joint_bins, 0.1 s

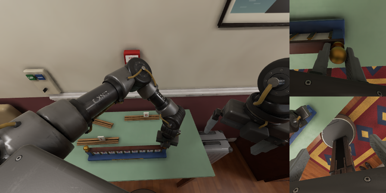R joints 141 23 -112 138 -54 30 -144, 363 -151 494, 0 0 -100, -18 -98 0, 110. L joints 89 -8 -132 94 -49 -4 -162, 436 9 127, 0 0 -100, 11 -99 0, 27. Torso joints 933. Head 20 45. Camera 146 28 812, 66 24 -71, 34 -94 0

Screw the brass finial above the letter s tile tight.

128 128 128 128 128 128 128 255 126 130 131 128 125 127 144 86 128 128 128
